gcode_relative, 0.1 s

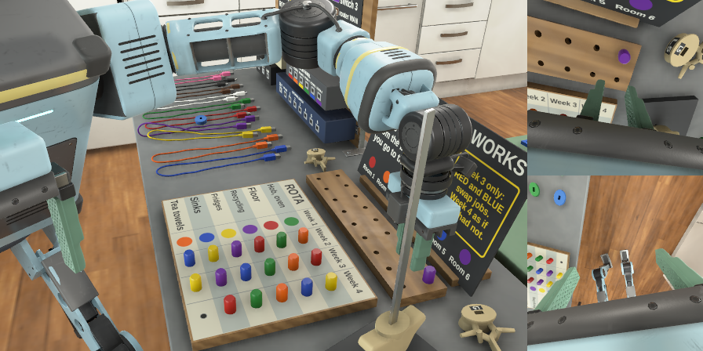R 493 -108 1043, 0 0 -100, 0 -100 0, 110. L 589 411 819, -1 0 -100, 87 -49 0, 30. Base. Camera 831 -164 1307, -60 62 -51, 72 69 -1

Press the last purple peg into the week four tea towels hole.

T2 G91 G1 X5.6 Y8.3 Z-2.3
